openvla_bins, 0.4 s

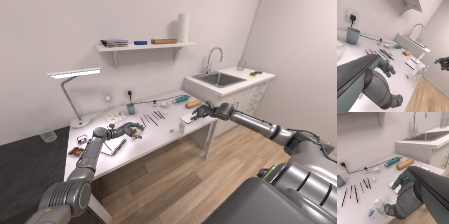R 179 27 843, -69 47 56, 28 -54 80, 29, tips 18 23 148, 18 88 149, 7 52 88, -12 48 78, -25 47 70. L -191 143 808, 89 38 26, 0 56 -83, 64, tips 18 -15 148, 28 -97 149, 7 -97 149, -12 -48 78, -25 -47 71. Head -32 34. Camera 674, 0 -83 -56

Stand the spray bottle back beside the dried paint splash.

128 128 128 128 128 128 66 128 128 128 128 128 128 128 128 128 128 128 128 128 128 128 128 128 128 128 128 128 144 128 128 128 128 128 128 128 128 128 128 128 128 128 128 128 128 128
